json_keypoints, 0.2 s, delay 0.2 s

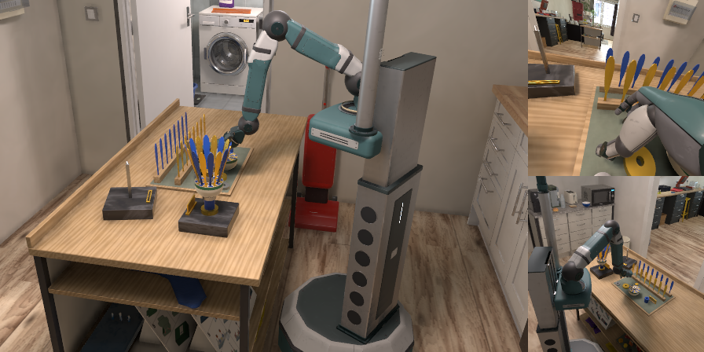R 457 370 64, -5 49 -87, 99 11 0, 43, tips 15 7 125, 15 87 126, 6 44 75. Base. Camera -770 1526 882, 57 -69 -45, -76 -64 3
{"arm": {"points": [463.4, 311.4, 168.9, 425.5, 366.2, 64.2, 488.3, 373.2, 64.2], "thumb": [14.9, 6.9, 124.7], "index": [14.8, 86.7, 125.6], "middle": [6.2, 43.6, 74.6]}, "base": [0.0, 0.0, 0.000]}

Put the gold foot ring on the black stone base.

{"arm": {"points": [456.3, 259.5, 170.7, 420.1, 308.5, 62.6, 483.0, 314.0, 62.5], "thumb": [15.3, 6.9, 124.9], "index": [15.7, 86.7, 125.7], "middle": [6.2, 43.6, 74.7]}, "base": [-0.1, 0.0, 0.000]}
